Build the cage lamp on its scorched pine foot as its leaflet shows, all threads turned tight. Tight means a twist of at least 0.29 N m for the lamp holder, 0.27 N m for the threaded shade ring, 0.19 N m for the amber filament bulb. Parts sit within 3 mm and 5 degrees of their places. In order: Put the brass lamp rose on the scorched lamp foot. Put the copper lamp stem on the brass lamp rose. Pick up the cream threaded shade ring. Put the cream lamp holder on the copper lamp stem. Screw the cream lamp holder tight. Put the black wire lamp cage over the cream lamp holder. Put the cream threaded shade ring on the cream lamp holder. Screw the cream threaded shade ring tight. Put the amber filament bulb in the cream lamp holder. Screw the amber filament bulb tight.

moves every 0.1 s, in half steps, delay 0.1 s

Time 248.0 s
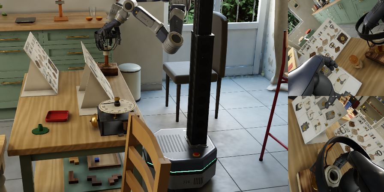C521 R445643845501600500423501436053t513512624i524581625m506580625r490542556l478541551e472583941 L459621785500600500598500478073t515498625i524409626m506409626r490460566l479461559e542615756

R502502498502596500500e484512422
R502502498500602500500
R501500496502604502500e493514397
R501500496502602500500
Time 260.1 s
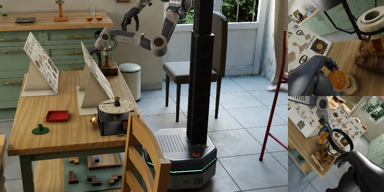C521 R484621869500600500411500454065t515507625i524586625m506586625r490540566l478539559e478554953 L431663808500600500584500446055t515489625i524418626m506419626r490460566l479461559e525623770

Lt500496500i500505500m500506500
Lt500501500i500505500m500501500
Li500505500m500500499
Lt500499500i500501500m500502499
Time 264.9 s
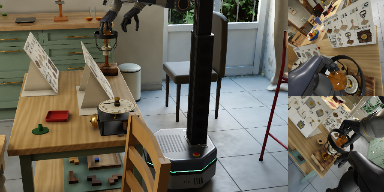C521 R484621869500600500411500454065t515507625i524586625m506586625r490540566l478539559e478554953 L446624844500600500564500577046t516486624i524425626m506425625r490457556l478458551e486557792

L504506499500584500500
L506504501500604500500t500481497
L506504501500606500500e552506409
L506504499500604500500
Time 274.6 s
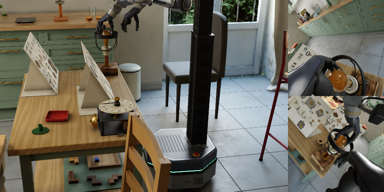C521 R484621869500600500411500454065t515507625i524586625m506586625r490540566l478539559e478554953 L446623844501600500596499471060t515491624i524416626m506416625r490460566l478461559e502553767

L502500502500406502500e447492572
L500498502498400500500e445492586
L502498500498398500500
L504500501498398500500e455510590
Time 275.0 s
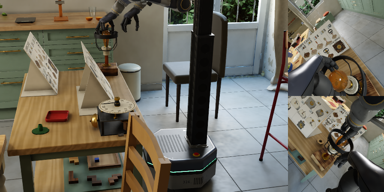C521 R484621869500600500411500454065t515507625i524586625m506586625r490540566l478539559e478554953 L445623844500600501587500550060t515491624i524416626m506416625r490460566l479461559e491553784

L504500501498418500500
L504500499498458498500
hold
hold
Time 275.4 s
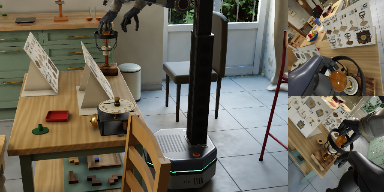C521 R483621869500600500411500454065t515507625i524586625m506586625r490540566l478539559e478554953 L446623844500600500562500578060t515491624i524416626m506416625r490460566l479461559e486554793

L504498499500500500500
hold
hold
L502502500t500492500i500507500m500508500
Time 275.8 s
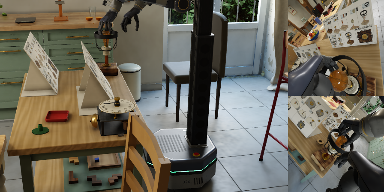C521 R484621869500600500411500454065t515507625i524586625m506586625r490540566l478539559e478554953 L446623844500600500562500578060t515491624i524416626m506416625r490460566l479461559e486554793

Lt500488500i500512500m500512500
L502502498t500488500i500512500m500511500
Lt500496500i499500500m500500499r500500499
L502502500500506500500t501488498i499502499m500502498r500500497l500500498
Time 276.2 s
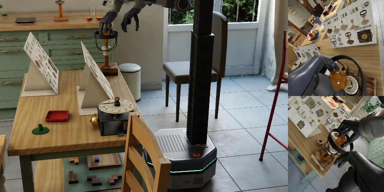C521 R484621869500600500411500454065t515507625i524586625m506586625r490540566l478539559e478554953 L446623844500600500562500578048t515486625i524423626m506423626r490460566l479461559e486555793

L502504500500518500500t502480497i499505499m500506498
L502504498500552500500t501482497i499507499r500500497l501500497e517492458
L500504498500586500500t501481496i499510498m500510498r500500497
L501504496500600500500t501481497r500500497l501499498e545492414
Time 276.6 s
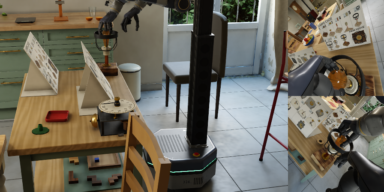C521 R484621869500600500411500454065t515507625i524586625m506586625r490540566l478539559e478554953 L446624844500600500581500558047t515484624i523422625m506422625r490460563l479461557e490553785

L500504498502604500500r500500497l500500498e553496412
L502504498502602500500r500500497l500500498
L504504499500598500500e552506432
L504504499500586500500i499509499r500499498l500499498e542498452
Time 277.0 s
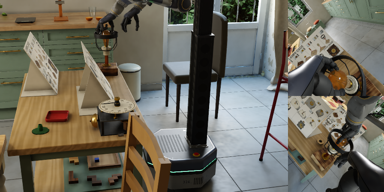C521 R484621869500600500411500454065t515507625i524586625m506586625r490540566l478539559e478554953 L446624844501600500599499485046t516484624i524422625m506423625r490460559l479461554e501553768

L502504498502574500500
L502504498502570502500
L502504498502568502500t499481496r500499498l500499499
L502504498500568500500e500554488
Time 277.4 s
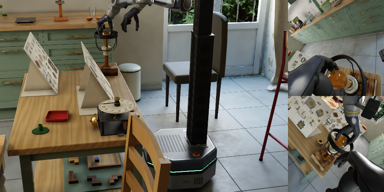C521 R484621869500600500411500454065t515507625i524586625m506586625r490540566l478539559e478554953 L446624844500600500575500434046t516484624i524422625m506423625r490459558l479460552e506559761

L502504498500568500500
L502504500500576500500r499498499l500499499e482566511
L502504498500586500500
L502504498500596500500e456550547
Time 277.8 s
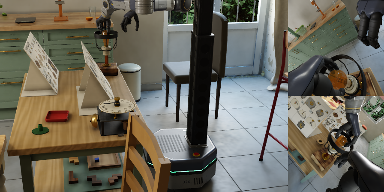C521 R484621869500600500411500454065t515507625i524586625m506586625r490540566l478539559e478554953 L446624844500600499530499405046t516484624i524422625m506423625r490458556l478458551e502572763

L502504498500602498500
L502504500500604498500e437512587
L502506498500604500500
L502504498500586500500
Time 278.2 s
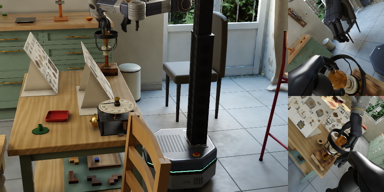C521 R483621869500600500411500454065t515507625i524586625m506586625r490540566l478539559e478553953 L446624844500600500455500410046t515483624i524422625m506422625r490457556l478458551e490575780

L502504498498544500500
hold
L504504499500502500500
hold
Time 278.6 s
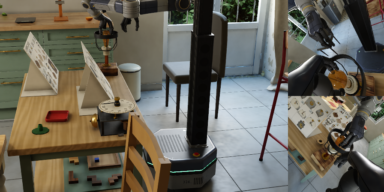C521 R484621869500600500411500454065t515507625i524586625m506586625r490540566l478539559e478554953 L446624844500600500432500427046t515483624i524422625m506422625r490457556l478458551e487575785

L502502498t500490499i500505500m500505499
Lt500499500i500501500m500501500
L502500498498494500500t500501500i500499500m500499500
L502498498498480500500t500502500i500497500m500498500e509494481
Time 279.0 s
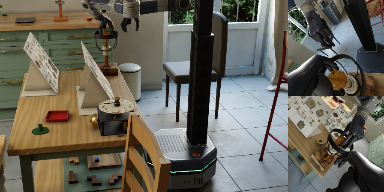C521 R484621869500600500411500454065t515507625i524586625m506586625r490540566l478539559e478554953 L446624844500600500433500426049t514485624i524421625m506421625r490457556l478458551e488575785

L502498498500456500500t501503500i500496500m500496500
L502496498500426502500t501506500i500495500m500495500r500501502l500501501
L502496498500406502500i500497500m500496500r500502504l501502503e552502419
L504498499502400500500t500503500m500498500r500501503l501502506e555486424
